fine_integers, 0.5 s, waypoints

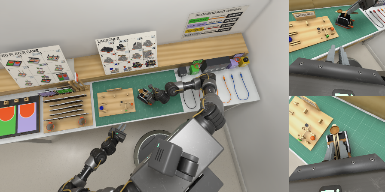R 452 -217 91, 56 14 -82, 23 -97 -1, 17. L 387 69 132, 30 -73 -61, -93 -37 -1, 14. Base. Camera 177 57 1385, 21 -19 -96, -67 -74 0
45157,-21728,9135,-29059,-3361,-9203,1684,38674,6937,13185,20325,-13766,9974,1371,0,0,0

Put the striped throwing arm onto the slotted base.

45172,-21664,8584,-29052,-3381,-9202,0,38666,6920,13195,20234,-13843,9927,1371,44,-5,-8
